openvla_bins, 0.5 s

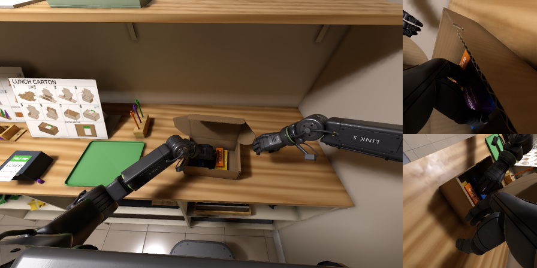R 252 71 591, 15 41 90, -99 8 13, 32, tips 12 17 104, 18 62 106, 4 62 106, -10 62 102, -23 64 92. L 17 106 694, 4 24 97, -100 -6 5, 53, tips 13 -4 105, 18 -70 105, 4 -70 105, -11 -66 102, -23 -66 92. Base. Head 3 50. Camera 632, 0 -64 -77

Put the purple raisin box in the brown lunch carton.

128 128 128 128 128 128 101 128 128 128 128 128 128 128 128 128 128 128 128 128 128 128 128 128 128 128 128 128 179 128 139 128 128 121 128 128 125 129 128 125 128 128 126 128 128 128 128 128 128
